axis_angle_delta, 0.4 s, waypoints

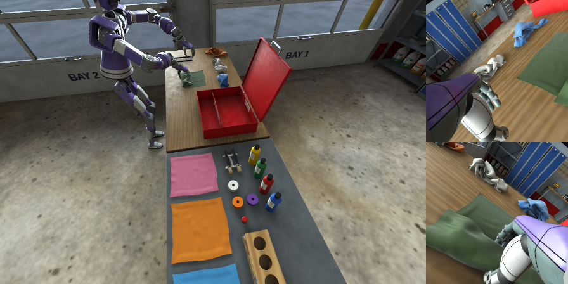R 482 -54 877, 2 -1 -100, 100 6 2, 52, tips 15 14 124, 21 81 126, 4 81 126, -12 80 122. L 544 196 958, 0 0 -100, -96 29 0, 40, tips 15 -19 124, 21 -74 125, 3 -74 125, -12 -75 121. Base. Camera 578 -1569 1734, 6 64 -76, 99 -12 -2

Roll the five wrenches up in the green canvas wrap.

right position: -0.2 0.0 -0.1; rotation: 0.45 0.58 0.68 0.7; gripper: 3.0; thumb: 0.0 0.5 0.0; index: 0.0 -0.8 0.0; middle: 0.0 -0.8 0.0; ring: 0.0 -0.7 0.0
left position: 0.0 0.0 0.0; rotation: -0.30 0.47 0.83 0.6; gripper: 4.0; thumb: 0.1 0.0 0.0; index: 0.0 0.1 0.0; middle: 0.0 0.1 0.0; ring: 0.0 0.0 0.0
base: 0.0 0.0 0.0
